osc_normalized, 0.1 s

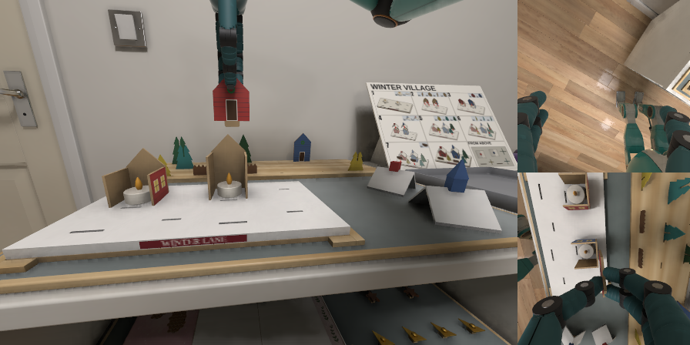R 435 -184 199, 7 -3 -100, 88 -46 8, 0, tips 0 -7 144, 12 7 146, -12 7 146. L 423 303 211, -1 0 -100, 0 -100 0, 126, tips 0 75 145, 12 -74 147, -12 -74 147. Base. Head -34 14. Camera 169 -53 126, 80 -55 -25, -57 -82 0

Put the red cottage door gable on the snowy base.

[-0.003, 0.179, 0.028, 0.000, 0.000, 0.000, 0.99, 0.000, 0.000, 0.000, 0.000, 0.000, 0.000, 0.000, 0.000, 0.000, 0.000, 0.000, 0.000, 0.000, 0.000, 0.000, -1.00, 0.000, 0.000, 0.000, 0.000, 0.000, 0.000, 0.000, 0.000, 0.000, 0.000, 0.000, 0.000, 0.000, 0.000]
